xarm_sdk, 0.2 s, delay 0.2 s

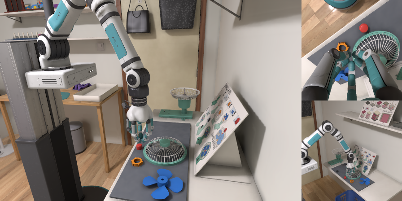R 520 -196 1007, 0 0 -100, 100 -1 0, 14, tips 0 -15 146, 15 -5 147, 9 12 146, -8 12 146, -14 -4 146. Base. Camera 683 -852 1405, -17 93 -33, 99 16 -3
arm.set_servo_cartesian([519.9, -196.0, 1006.9, -179.8, 0.2, 89.7])
arm.set_gripper_position(75)
arm.move_thumb(0.0, -15.3, 146.3)
arm.move_index(14.6, -4.6, 146.5)
arm.move_middle(8.8, 12.0, 146.1)
arm.move_ring(-8.4, 11.9, 146.1)
arm.move_little(-13.6, -4.1, 146.5)
base.move(0.0, 0.0, 0.0)

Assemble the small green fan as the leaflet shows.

arm.set_servo_cartesian([513.1, -213.1, 991.0, -180.1, 0.2, 79.3])
arm.set_gripper_position(258)
arm.move_thumb(0.0, -33.2, 146.7)
arm.move_index(32.2, -10.5, 146.6)
arm.move_middle(19.6, 27.3, 146.1)
arm.move_ring(-19.3, 27.3, 146.3)
arm.move_little(-32.3, -10.4, 146.3)
